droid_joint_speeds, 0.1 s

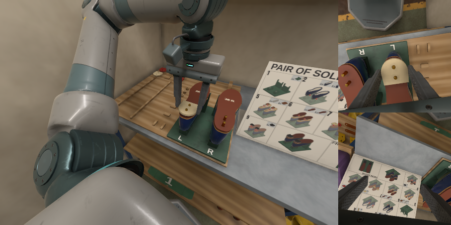R joints 119 59 -61 136 -67 95 -122, 413 -219 258, 48 26 -84, -47 88 0, 128. L joints 127 48 -87 136 124 -94 103, 369 207 165, 8 3 -100, -24 97 0, 64. Torso joints 532. Base. Camera 114 56 412, 53 49 -69, 68 -73 0

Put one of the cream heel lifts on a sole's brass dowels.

[0.00, 0.00, 0.00, 0.00, 0.00, 0.00, 0.00, 0.00, -0.02, 0.00, -0.01, 0.01, -0.02, 0.01, 0.00, 0.54, 0.000, 0.000, 0.000, 0.00]
